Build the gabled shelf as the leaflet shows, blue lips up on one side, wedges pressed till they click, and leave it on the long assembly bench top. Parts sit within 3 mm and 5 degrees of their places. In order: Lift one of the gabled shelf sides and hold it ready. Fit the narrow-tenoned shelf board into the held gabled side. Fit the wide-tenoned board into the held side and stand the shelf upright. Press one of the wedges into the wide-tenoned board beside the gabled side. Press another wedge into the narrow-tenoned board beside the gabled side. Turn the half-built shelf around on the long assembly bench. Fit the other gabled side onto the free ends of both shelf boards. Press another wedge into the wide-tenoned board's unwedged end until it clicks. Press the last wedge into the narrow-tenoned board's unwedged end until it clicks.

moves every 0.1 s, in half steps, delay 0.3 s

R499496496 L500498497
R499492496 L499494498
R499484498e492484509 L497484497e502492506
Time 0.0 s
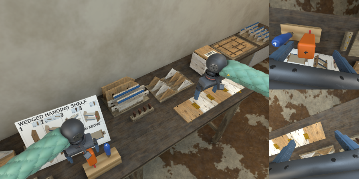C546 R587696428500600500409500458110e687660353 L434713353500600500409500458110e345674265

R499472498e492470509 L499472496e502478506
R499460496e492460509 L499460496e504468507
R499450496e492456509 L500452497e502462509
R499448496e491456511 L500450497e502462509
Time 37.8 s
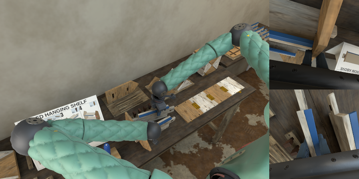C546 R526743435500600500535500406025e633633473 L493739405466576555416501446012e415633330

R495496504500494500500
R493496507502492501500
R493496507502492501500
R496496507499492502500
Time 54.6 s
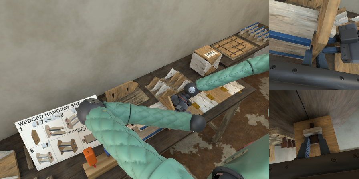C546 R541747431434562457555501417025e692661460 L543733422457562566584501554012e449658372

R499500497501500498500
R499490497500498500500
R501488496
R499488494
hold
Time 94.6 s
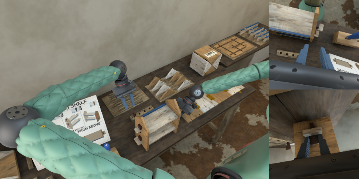C546 R548747426436564457556500417024e701666454 L486700413525590464415502448032e415613326

hold
hold
hold
R501498498499500502518
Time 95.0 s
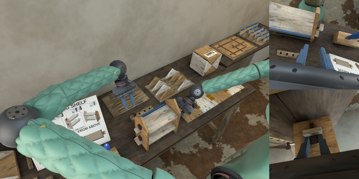C546 R548746426437565457556500417024e701665454 L486700413525590464415502448032e415613326

R501500498
R499500497
hold
hold
R503494499
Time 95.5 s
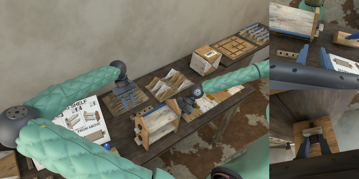C546 R549746426437564457556500417042e701666454 L486700413525590464415502448032e415613326

R516482508
R526468522502500497500
R518460545503500495500
R500460567506500494500e488480511
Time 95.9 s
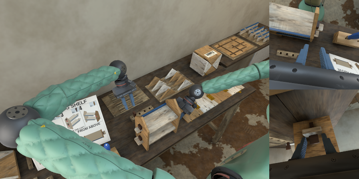C546 R549746426437564457556500417042e703665453 L486701413525590464415502448032e415613326

R474470581505502492500e463488524
R453480586507502490500e437492535
R443486587507502490500e425498537
R438486584507502490500e418500537
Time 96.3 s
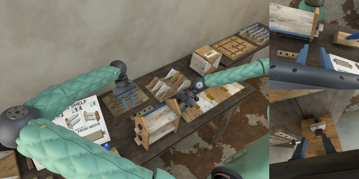C546 R552738438439568459556501417042e703660454 L486700413525590464415502448032e415613326

R427490560508502491500e408502538
R414492530509502489500
R406500494508502488500
R406506465509502489500e384504532
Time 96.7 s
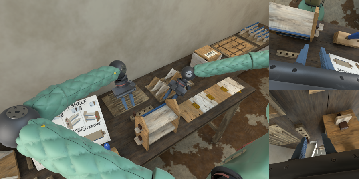C546 R541736455443573462555499417042e692659460 L486701413525590464415502448032e415613326

R407510452508502491500e387500527
R405506448507500493500e380500522
R413508450505500492500
R418508454505502492500
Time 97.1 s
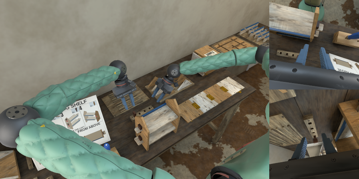C546 R519737455450580468554500416042e665658469 L486701413525590464415502448032e415613326

R436506463
R454502472504500498500
R480500487
hold
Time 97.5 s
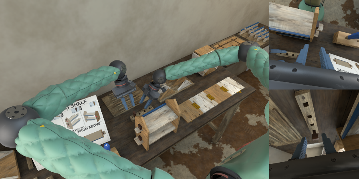C546 R500739445454584471554500416042e645658471 L486701413525590464415502448032e415613326

R503496499
hold
R499500497e488504500
R491516492500502500500e473516497
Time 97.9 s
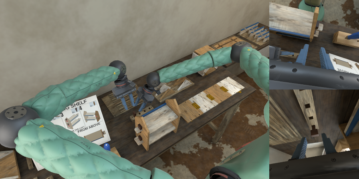C546 R495740443455585472554500416042e641658471 L486701413525590464415502448032e415613326

R481532485e466528494
R479540481499500502500e464532493
R480536482
R490520489
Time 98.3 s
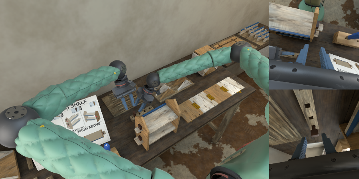C546 R494743442455585472553500415042e638660471 L486700413525590464415502448032e415613326

R498502496500502500500
R501496498
R501496498500500500460
R501498498500500500460
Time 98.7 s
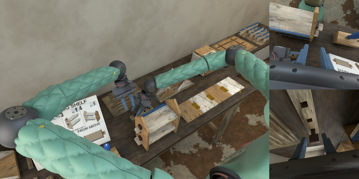C546 R490749440454584472553500415042e635663470 L486701413525590464415502448032e415613326

R501498498500500500463
hold
hold
hold
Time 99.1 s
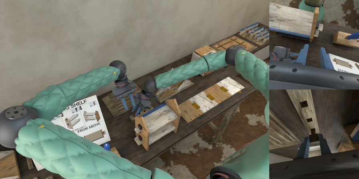C546 R490749440454584472553500415024e635663470 L486700413525590464415502448032e415613326

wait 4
R501494498
R501476498
R504452498
R519432500
R539422502e532466506
R562424507496500499500e556464505
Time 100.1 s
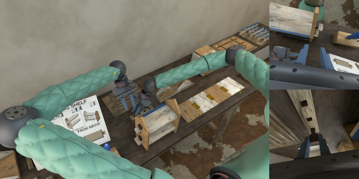C546 R490747440454584472553500415024e635662470 L486701413525590464415502448032e415613326

R578436508494500498500
R586442511491500499500
R586444511489500498500
R588444512488500497500e579486489
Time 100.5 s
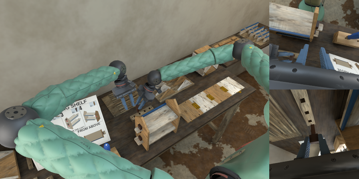C546 R500730441455584471553499415024e650652472 L486700413525590464415502448032e415613326

R586442511488498497500e575482487
R586442508488498497500e575484484
R587442506488500497500e577484481
R585450491488500497500
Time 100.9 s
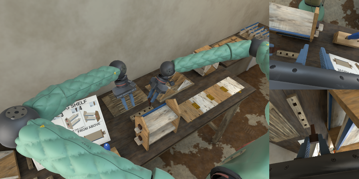C546 R519718444456582464552491415024e670647469 L486700413525590464415502448032e415613326

R582458470488500497500
R566476443492500497500
R548492426494500498500e530500486
R528502432
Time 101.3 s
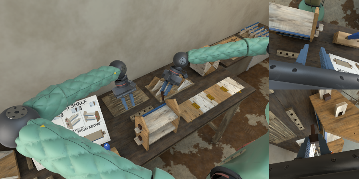C546 R538707444457580457552483416024e689644464 L486700413525590464415502448032e415613326

R517502449
R510500470
hold
R501498496
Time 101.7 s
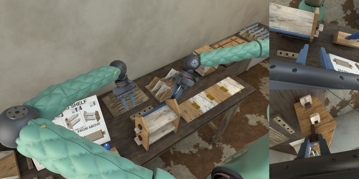C546 R547706431458578454552480417024e695643461 L486700413525590464415502448032e415613326

hold
hold
hold
R498498496
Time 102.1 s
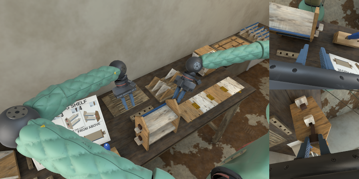C546 R548706428458578454552479417024e696644460 L486701413525590464415502448032e415613326

R498498496
hold
hold
R498498496
R493502496502498501500
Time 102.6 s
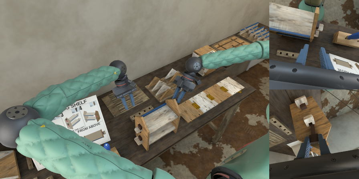C546 R548706428458578454552479417024e696644460 L486700413525590464415502448032e415613326

R493506496501498503500
R495506497
R497502498
R496500499
R497500501
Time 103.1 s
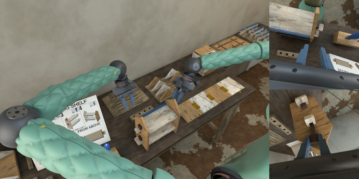C546 R547708428457578454553480418024e695644461 L486700413525590464415502448032e415613326

R498502499503500502500
R501504496507500504500
R502504494511500505500
R503504492513500506500
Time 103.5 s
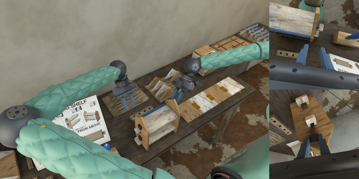C546 R547708428457578454553480418024e695645461 L486700413525590464415502448032e415613326

R503504492512500508500
R504504491512500508500
R504504491513500506500
R503504492511500505500
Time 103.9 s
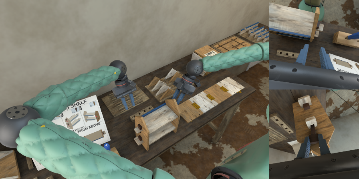C546 R548710427454579460554490416024e697645460 L486700413525590464415502448032e415613326

R501504491509500504500e493498503
R500508493506500502500
R501510496503500499500
R501510496
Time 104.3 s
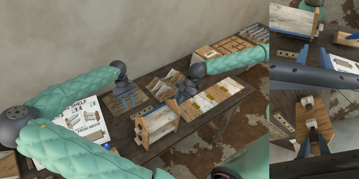C546 R548711426450580467554499416024e699645459 L486700413525590464415502448032e415613326

R499508497501500498500
R498508496502500497500
R498508496
R499508497502500497500
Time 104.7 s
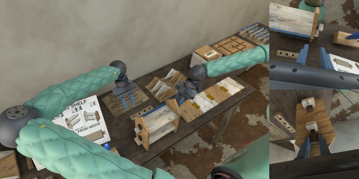C546 R548714426450581468554500416024e699645459 L486701413525590464415502448032e415613326

R501508496
R501508496502500497500
R499508497
R499510497
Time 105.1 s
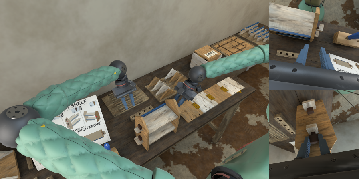C546 R548716426452582470554500416024e697646460 L486700413525590464415502448032e415613326

R499510497
R499514497
R499520497
R498522496
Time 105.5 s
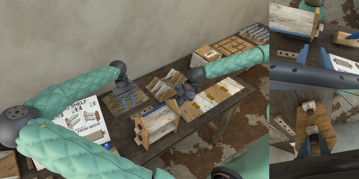C546 R548717426452583470554500416024e697647460 L486700413525590464415502448032e415613326

R498520496
hold
hold
hold
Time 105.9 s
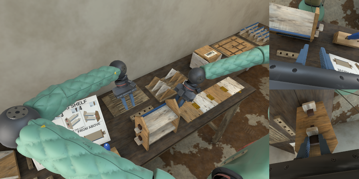C546 R548718426452582469554500416025e697647460 L486700413525590464415502448032e415613327

R499506494
R499500494501500498500
R498494496500500500500
R499488494
hold
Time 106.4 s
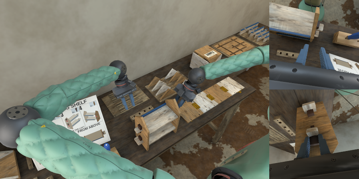C546 R548719426452582470554500416024e697647460 L486701413525590464415502448032e415613327

R501490496
R499492497
R499492497
hold
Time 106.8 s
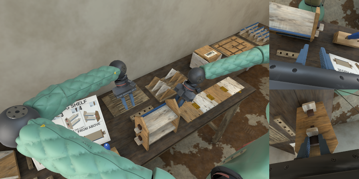C546 R548718426453583470554500416024e697647460 L486700413525590464415502448032e415613326

hold
R499498497498500503518
R499500497
hold
hold
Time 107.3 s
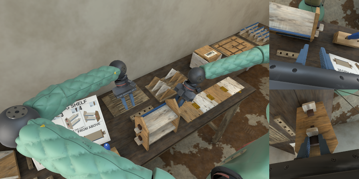C546 R548718426453583470554500416024e697647460 L486700413525590464415502448032e415613326

hold
R501496498
R509480504e503490499
R522458510e519476493
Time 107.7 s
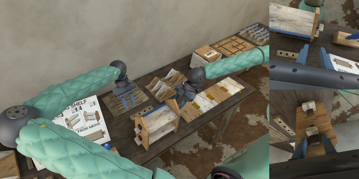C546 R548718426452582469554500416042e697647460 L486700413525590464415502448032e415613326

R531436515
R534420517
R531412515
R525412514
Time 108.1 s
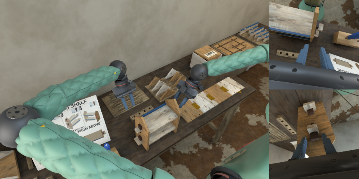C546 R552712428452582469554500416042e701644458 L486701413525590464415502448032e415613326

R516432508
R510450507
R504474501e493488503
hold
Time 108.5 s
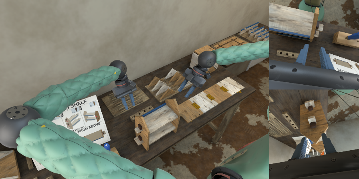C546 R558694432452582469554500416042e709638454 L486700413525590464415502448032e415613326

R499498497
hold
hold
hold
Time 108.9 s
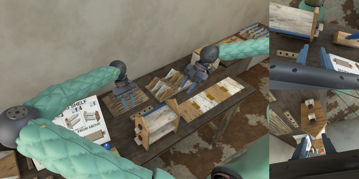C546 R559690433452582469554500416042e711635453 L486701413525590464415502448032e415613326

hold
hold
hold
hold
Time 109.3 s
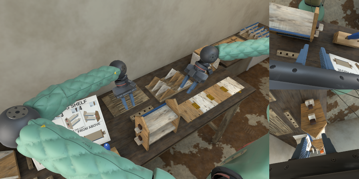C546 R559690433452582469554500416042e712635452 L486700413525590464415502448032e415613326

hold
hold
hold
hold
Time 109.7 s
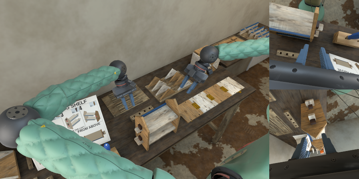C546 R559690433452582469554500416042e712635452 L486700413525590464415502448032e415613326

done
